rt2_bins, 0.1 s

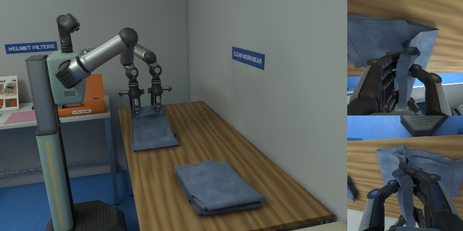R 407 -74 987, 2 -18 -98, -4 98 -18, 11, tips 0 -13 143, 23 8 145, 0 15 147, -23 10 146. L 535 -65 988, -3 -17 -99, 4 -99 17, 10, tips 0 10 143, 23 -12 145, 0 -18 147, -23 -13 145. Base. Camera 259 -1884 1558, 19 93 -32, 98 -22 -5

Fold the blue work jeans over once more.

0 128 137 122 128 127 128 255 128 128 128 128 128 128 128 128 128 128 128 128 127 137 122 128 128 128 255 128 128 128 128 128 128 128 128 128 128 128 128 128 128 128
